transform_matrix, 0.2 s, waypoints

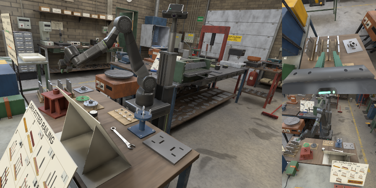R 538 -360 230, 2 -73 -68, -100 -3 1, 26. Base. Camera 911 882 548, -63 -69 -35, -76 65 9
matrix: 0.027 -1.000 0.016 0.538 -0.678 -0.030 -0.735 -0.360 0.735 0.009 -0.678 0.230; gripper: 0.026
base: 0.000 0.000 0.000

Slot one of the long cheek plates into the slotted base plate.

matrix: -0.022 -1.000 -0.022 0.547 -0.679 0.031 -0.733 -0.405 0.734 -0.002 -0.680 0.209
